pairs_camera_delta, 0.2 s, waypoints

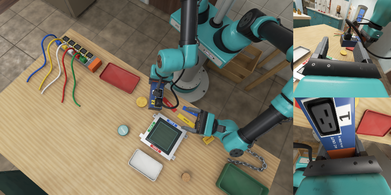R 50 -79 815, -18 30 94, -98 -14 -14, 55. L 169 87 713, -94 -31 -12, 28 -93 25, 70. Camera 895, 4 -34 -94

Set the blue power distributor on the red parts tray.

R: position x=-34 y=-11 z=+14 rotation rx=-0.3 ry=-2.0 rz=-8.9 grip=-9 | L: position x=+4 y=+5 z=-2 rotation rx=+0.0 ry=+0.0 rz=+0.0
